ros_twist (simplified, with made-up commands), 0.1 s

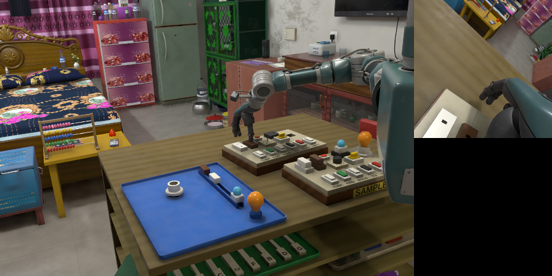R 504 -532 70, -3 3 -100, 74 -67 -5, 68, tips 16 6 125, 24 89 126, 6 89 125, -10 40 66, -22 39 59. Base. Camera 190 749 528, 32 -89 -33, -95 -32 -6

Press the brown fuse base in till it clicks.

twist: {linear: {x: 0.040, y: 0.119, z: 0.077}, angular: {x: -0.01, y: -0.01, z: 0.33}}
gripper: {position: 0.053}
thumb: {thumb_x: -0.008, thumb_y: 0.029, thumb_z: 0.000}
index: {index_x: 0.000, index_y: -0.060, index_z: 0.000}
middle: {middle_x: 0.000, middle_y: -0.040, middle_z: 0.000}
ring: {ring_x: 0.000, ring_y: 0.000, ring_z: 0.000}
little: {little_x: 0.000, little_y: 0.000, little_z: 0.000}
cmd_vel: {linear: {x: 0.000, y: 0.000}, angular: {z: 0.00}}
